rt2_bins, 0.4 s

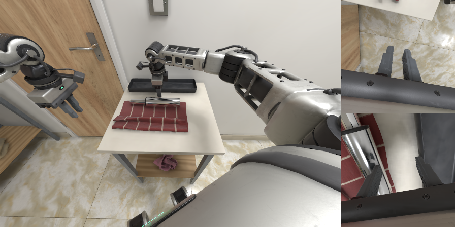R 583 -223 68, 17 -10 -98, 85 -49 20, 63. L 523 138 134, 0 0 -100, -86 50 0, 19. Base. Head -28 48. Camera 110 -37 440, 59 -31 -74, -47 -88 0

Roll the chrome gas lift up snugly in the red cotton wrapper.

0 117 134 142 128 128 128 108 128 128 128 128 128 128 212 128 128 128 128 128
